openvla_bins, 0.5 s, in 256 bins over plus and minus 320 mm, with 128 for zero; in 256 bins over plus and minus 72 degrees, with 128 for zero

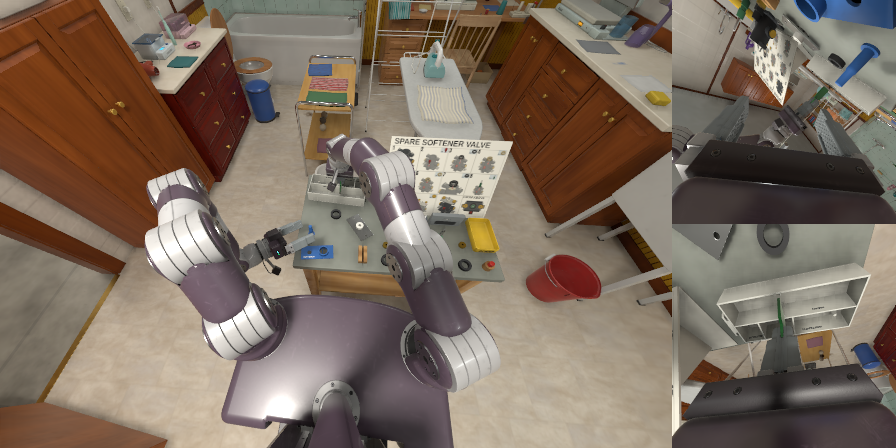R 20 -174 873, 5 21 98, -99 -13 8, 3. L -105 23 743, 85 -40 34, -50 -41 77, 94. Base. Camera 773, 0 -53 -85

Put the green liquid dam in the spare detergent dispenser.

129 129 131 130 129 129 0 128 128 128 128 128 128 255 128 128 128
